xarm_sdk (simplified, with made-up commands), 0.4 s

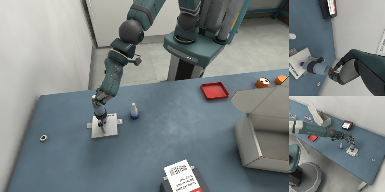R 733 64 168, 54 -45 -71, 64 76 1, 6, tips 17 32 124, 16 61 125, 7 45 62. Base. Camera 865 390 576, -47 -41 -78, -66 75 0
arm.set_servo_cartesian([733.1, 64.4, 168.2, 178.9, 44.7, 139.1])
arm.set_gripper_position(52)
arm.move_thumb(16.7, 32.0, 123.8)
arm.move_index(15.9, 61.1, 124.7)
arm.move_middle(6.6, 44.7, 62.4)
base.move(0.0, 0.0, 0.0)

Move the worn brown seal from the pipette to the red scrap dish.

arm.set_servo_cartesian([733.4, 64.1, 186.2, 178.7, 44.9, 138.9])
arm.set_gripper_position(0)
arm.move_thumb(17.7, 61.8, 110.7)
arm.move_index(20.4, 32.5, 111.5)
arm.move_middle(6.6, 44.8, 62.4)
